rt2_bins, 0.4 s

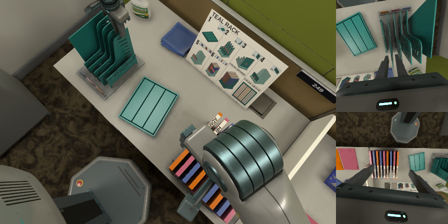R 490 -180 608, 0 0 -100, 0 100 0, 128. L 630 447 287, 0 2 -100, -13 99 2, 24. Camera 413 -141 1139, 17 21 -96, 77 -63 0

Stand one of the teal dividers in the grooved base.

0 128 128 128 128 128 128 0 128 128 108 128 128 128 208
